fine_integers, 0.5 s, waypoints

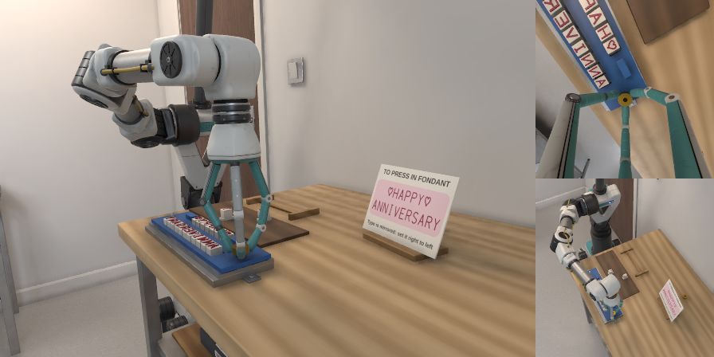R 781 -241 45, 0 0 -100, 83 56 0, 24, tips 0 -18 199, 17 8 200, -15 11 199. Camera 1302 -502 268, -84 52 -19, 53 85 -4
78119,-24072,4516,-14796,-27704,-17,2397,0,-1776,19887,1742,815,19968,-1479,1056,19872

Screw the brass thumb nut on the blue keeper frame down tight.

78107,-24137,4620,-15596,-27314,10,3173,0,-2078,19870,1983,1201,19895,-1942,1230,19874
